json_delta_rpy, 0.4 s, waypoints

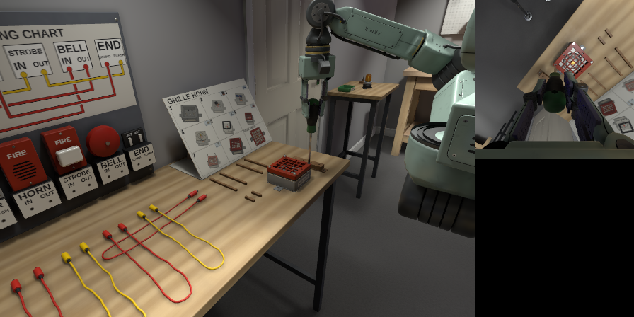R 599 -130 232, 0 0 -100, 61 79 0, 31. Base. Camera 130 483 449, 73 -52 -44, -60 -80 -6

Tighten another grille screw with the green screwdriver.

{"arm": {"position": {"x": 0.5, "y": 1.9, "z": -2.0}, "rotation": {"roll": 0.0, "pitch": 0.1, "yaw": -42.3}, "grip": 0.18}}
